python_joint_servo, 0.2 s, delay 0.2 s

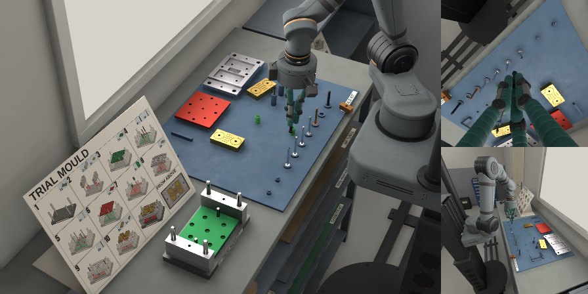R joints 55 -101 9 124 -15 55 31, 342 66 150, 1 -1 -100, -1 100 -1, 6. Torso joints 782. Base. Camera -127 1411 1331, 34 -66 -67, -89 -45 -1
arm.servo_j([0.966, -1.767, 0.157, 2.157, -0.270, 0.967, 0.544])
arm.gripper.move(0.006)
torso.move(0.782)
base.move(0.000, 0.000, 0.000)

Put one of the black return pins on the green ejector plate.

arm.servo_j([0.800, -1.800, 0.311, 1.890, -0.301, 1.096, 0.681])
arm.gripper.move(0.000)
